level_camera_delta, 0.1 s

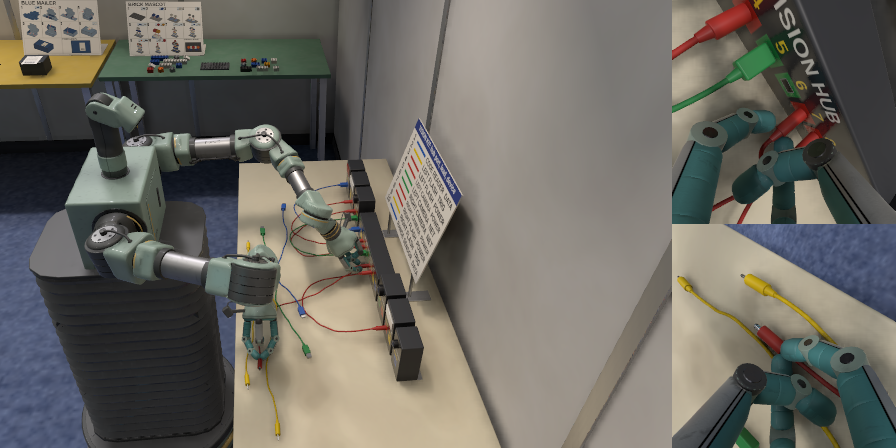R -151 1113 904, 4 74 -68, -4 68 73, 13, tips 0 29 102, 7 2 144, -7 2 144. L 115 1078 1232, 57 82 9, 81 -58 13, 25, tips 0 -28 101, 14 -9 147, -14 -9 147. Base. Camera 1127, 2 60 80, 100 -4 0

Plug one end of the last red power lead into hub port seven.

R500500500500500500487t500499500i490498495m510498495 L500500500500500500498t500499501i499501500m502502500
